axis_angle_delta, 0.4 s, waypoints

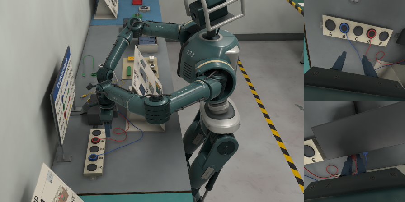R 500 -56 898, -1 1 -100, -1 -100 -1, 14. L 477 205 982, 0 0 -100, -4 -100 0, 48. Base. Camera 348 1436 1951, -4 -83 -56, -100 4 0

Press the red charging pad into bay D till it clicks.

right position: 0.6 -0.1 0.0; rotation: -0.09 -0.93 0.36 0.8; gripper: 0.0
left position: 0.1 0.0 0.0; rotation: 0.88 0.20 -0.44 0.4
base: 0.0 0.0 0.0
